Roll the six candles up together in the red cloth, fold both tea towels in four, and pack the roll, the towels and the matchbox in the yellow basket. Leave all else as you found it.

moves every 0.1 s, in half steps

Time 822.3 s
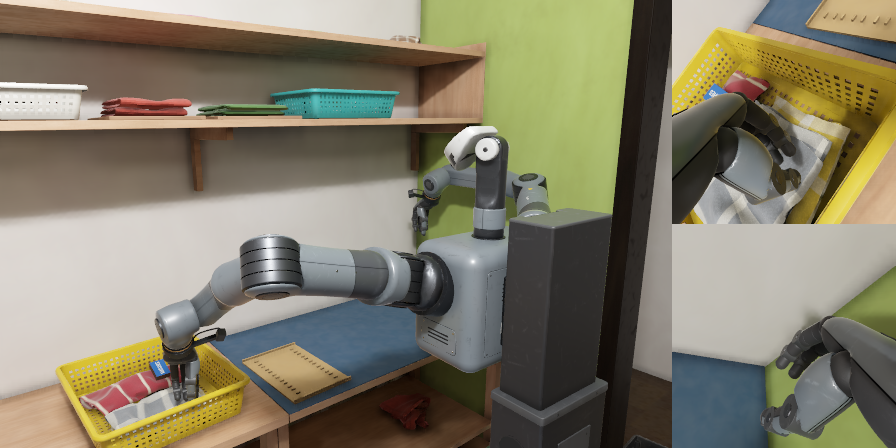C512 R577598692500600500484500599045t517516624i526578624m506578625r485578621e643550603 L418649499506598483533482407014t517468623i525438625m506438625r486437621e479555431

L500492500
hold
hold
hold
L500496500502496501500t500506500i501494500m500494500r499494500
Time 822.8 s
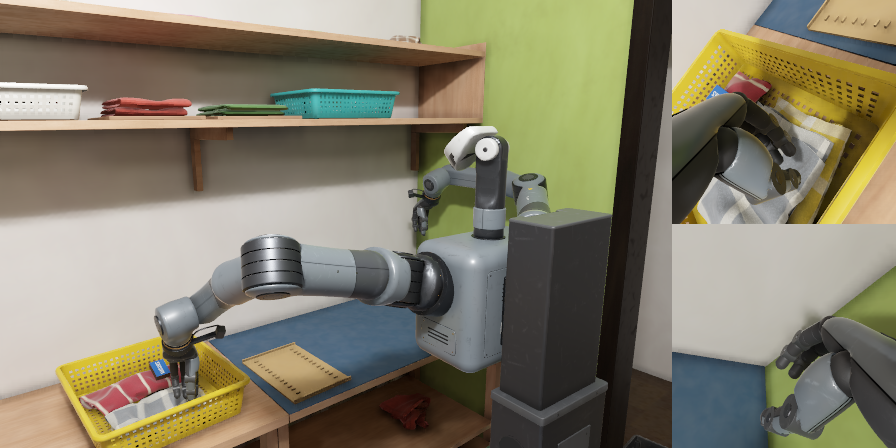C512 R577598692500600500484500599045t517516624i526578624m506578625r485578621e643550603 L418648499506598483533482407014t517468623i525438625m506438625r486437621e479555431

L498492499504492502500t500512500i501489500m500489500r499490500
L495488497504492502500t500516500i501485500m500485500r499489500e508504489
L492484493504490502500t500513500i501488500m500488500r499488500e509506487
L489478492504490502500
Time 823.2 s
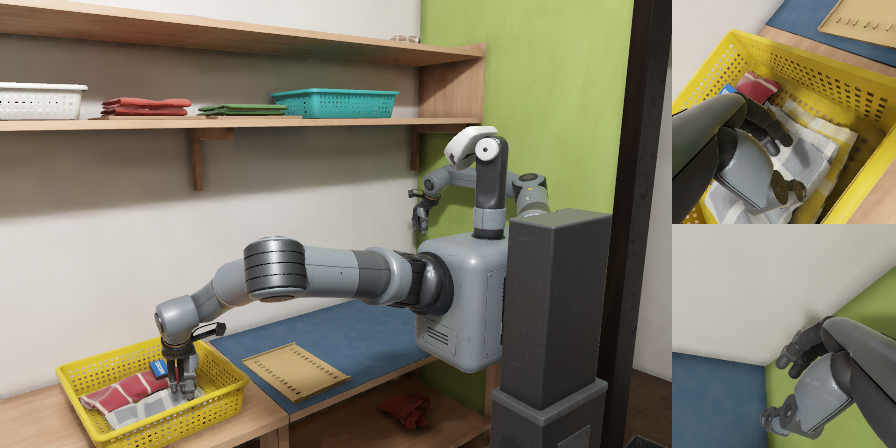C512 R577598692500600500484500599045t517516624i526578624m506578625r485578621e643550603 L417646498506599486538485409040t517481624i526425625m506425625r485427621e481555428

L487476491504492502500m500497500
L483472489504492502500
L483472486504490502500
L482472483504490502500
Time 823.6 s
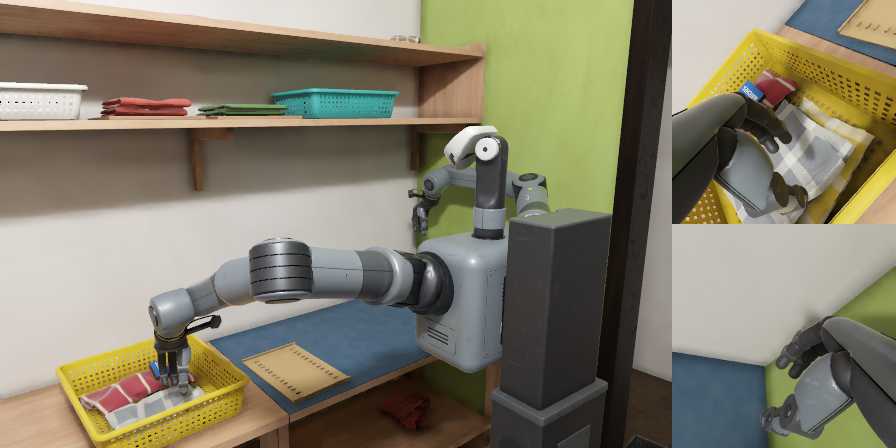C512 R577598692500600500484500599045t517516624i526578624m506578625r485578621e643550603 L413640496505599489545488412049t517486623i527420625m506420625r484420621e483555426

L478470481504492502500
L478472479504492502500
L477474476502490501500
L475476475502490501500
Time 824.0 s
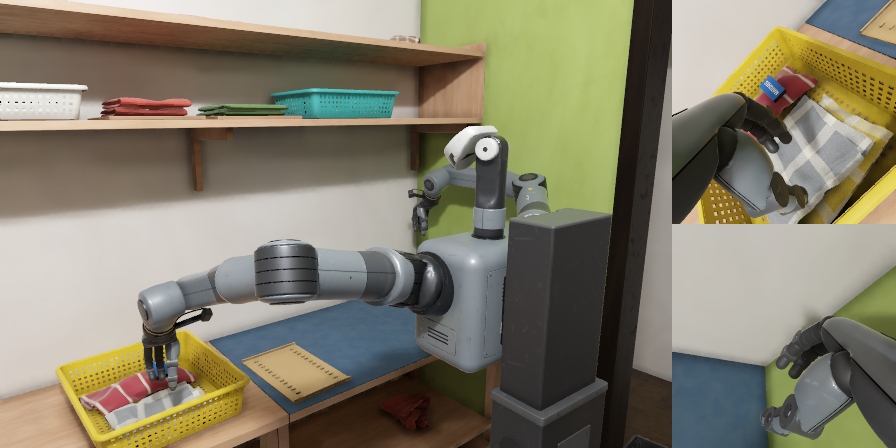C512 R577598692500600500484500599045t517516624i526578624m506578625r485578621e643550603 L408634491505600492552491415049t517486623i527420625m506420625r484420621e485555424

L475480475504490502500
L475484470504490502500
L476486469501490503500
L476488469501490503500
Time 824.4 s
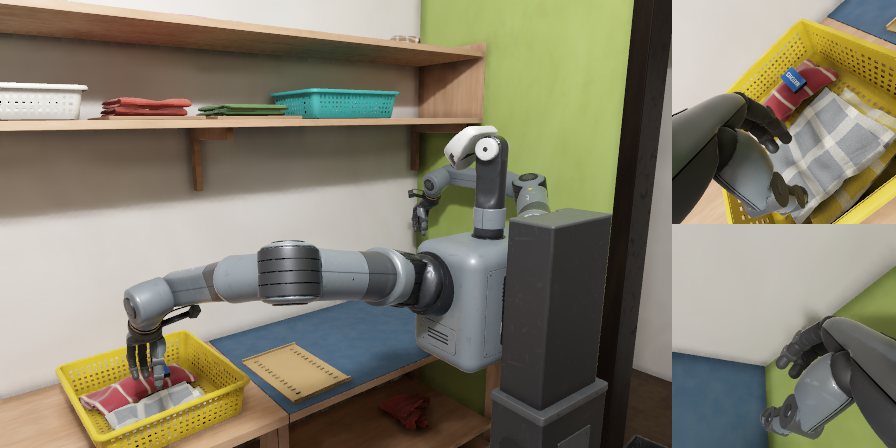C512 R577598692500600500484500599045t517516624i526578624m506578625r485578621e643550603 L403630485504600494558493419049t517486623i527420625m506420625r484420621e487555423

L475492470504490502500
L477494471504490502500
L479496472501490503500
L480498473501488503500
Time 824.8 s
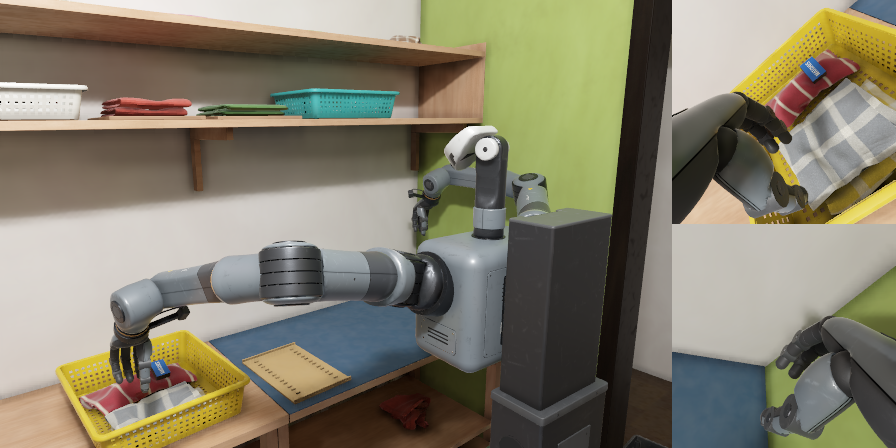C512 R577598692500600500484500599045t517516624i526578624m506578625r485578621e643550603 L398628479502600497564496423049t517486623i527420625m506420625r484420621e487555422

L483498477504488502500
L487498479504490502500
L489500483501490503500
L493500487501490503500
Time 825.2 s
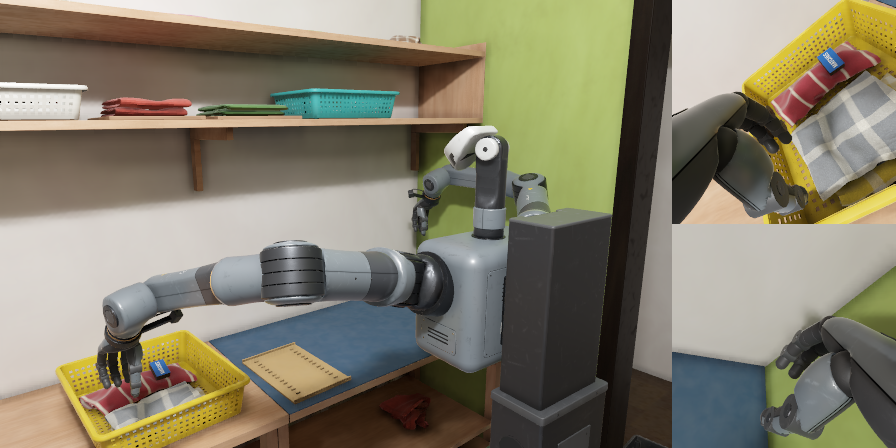C512 R577598692500600500484500599045t517516624i526578624m506578625r485578621e643550603 L394628474501600499570498429049t517486623i527420625m506420625r484420621e488555422

L497500494504490502500
hold
L500500500
hold
hold
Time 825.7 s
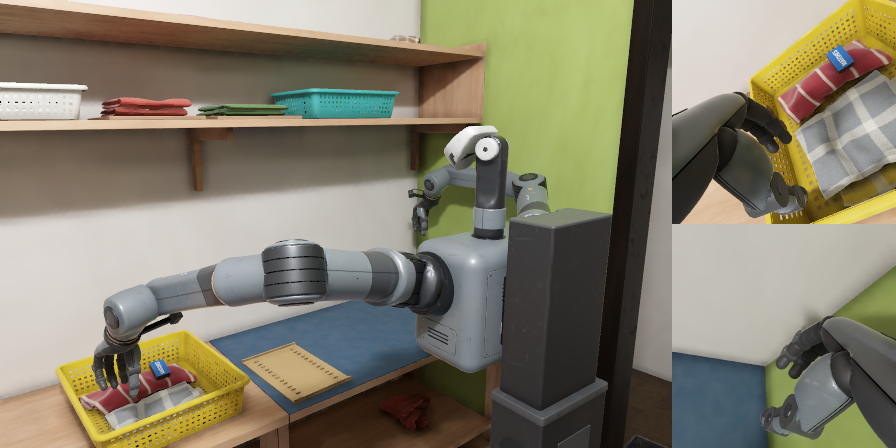C512 R577598692500600500484500599045t517516624i526578624m506578625r485578621e643550603 L394628473500600500573500432049t517486623i527420625m506420625r484420621e489554422

R499500497t500495500i500505500m500505500r500505500 L500498500499498502500t500505500i500495500m500495500r500495500
R498500495t500489500i501511501m500511500r499511500 L500494500499496502500t500511500i501489500m500489500r499489500
R497498489t500484500i501515501m500515500r499515500 L501490498500494500500t500515500i501485500m500485500r499485500
R495498484t500483500i502516500m500517500r499515500 L501488498t500516500i501486500m500483500r499486500e506506494
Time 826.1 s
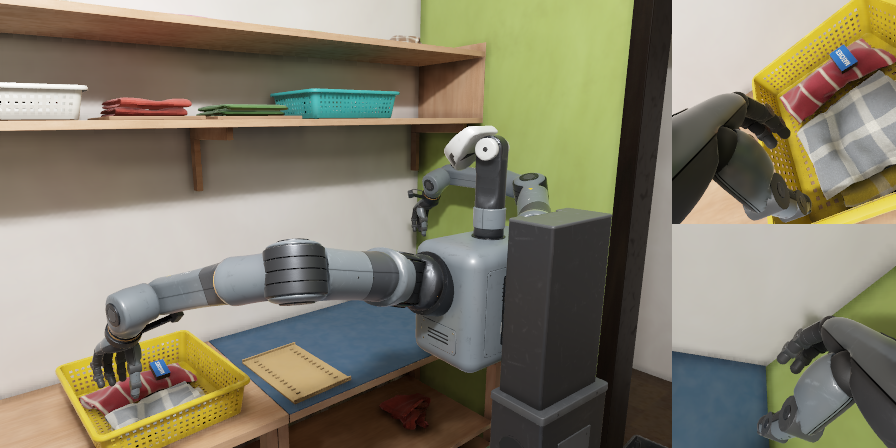C512 R576598690500600500484500599066t517506624i527588625m506588625r484588621e643550603 L394627473500600500575500434070t517496624i528410625m506410625r484410621e489554421

R494500478t500483498i502516499m500517500r499514500 L503484499500496500500t500517498i501485499m500483500r498483500
R492500473t500487497i501512498m500513499r499513500 L502480501500496500500i501489499r499488500
R491498467r499509500 L503478499500496500500
R490498465t500496499m500503500 L503474499500494500500
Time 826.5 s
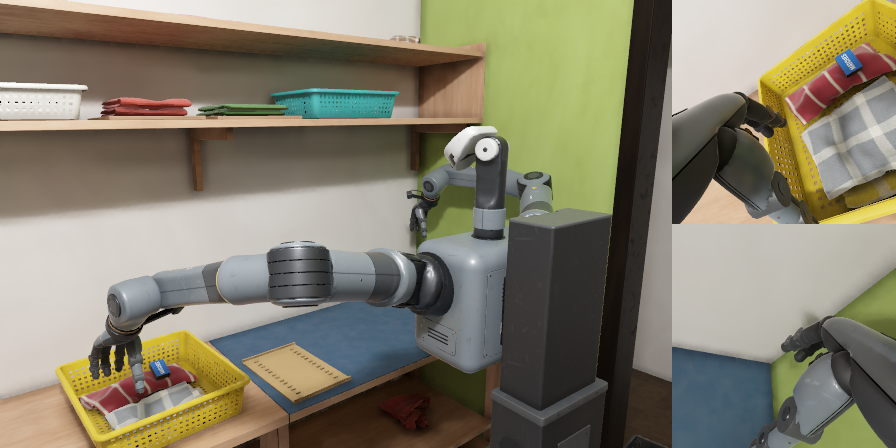C512 R574598685500600500484500599096t517488622i529605624m506606624r482605621e646549601 L394623473500600500577500437096t517512622i529395624m506393625r482393621e491554420

R487500461 L504472500
R486500458 L504472500500496500500
R486500456 L504470500500496500500
R485500453 L505468498500496500500
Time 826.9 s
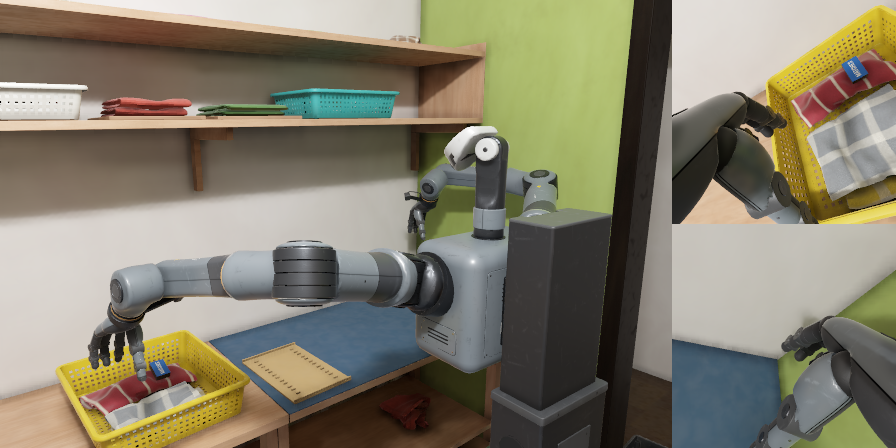C512 R571598676500600500484500599096t517487622i529606624m506607625r482607621e649547599 L395617473500600500580500439096t517513622i529396624m506393625r482393621e493554419

R484502450 L504466500500496500500
R483502447 L504468500500494500500
R483502447 L506468501500494500500
R482502446 L507468499500496500500
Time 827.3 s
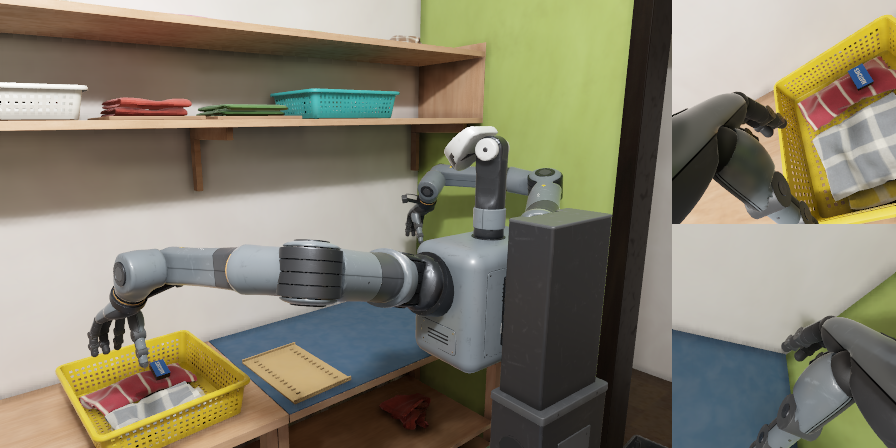C512 R568598664500600500484500599096t517487622i529606624m506607625r482607621e651546598 L396609473500600500582500443096t517513622i529396624m506393625r482393621e495553418

R482502445500498500500 L507468499500496500500
R483502447 L506470501500494500500
R485504448500498500500 L508470502500494500500
R485506448 L508472502500496500500
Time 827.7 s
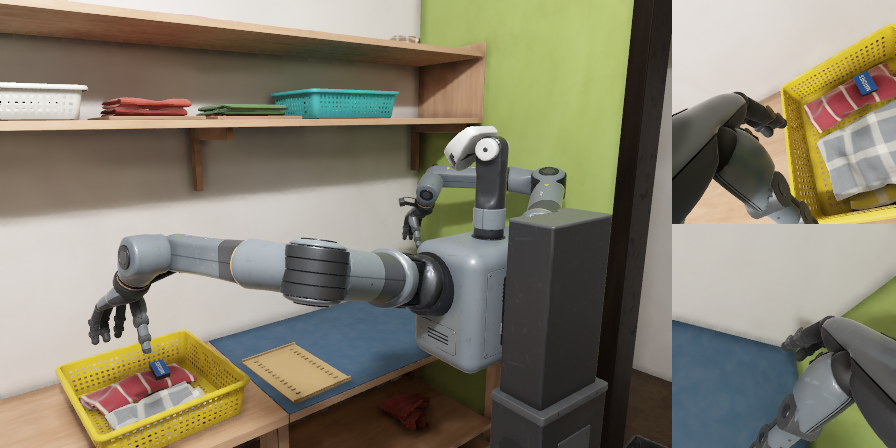C512 R564599652500600501482499598096t517487622i529606624m506607625r482607621e653545597 L398603473500600500584500446096t517513622i529396624m506393625r482393621e497552417

R486504451498498499500e500490496 L506474501500496500500
R486504456e497490496 L504478500498494499500
R485504460499496502500e499494497 L504478500500494500500
R488504464 L506482501500494500500
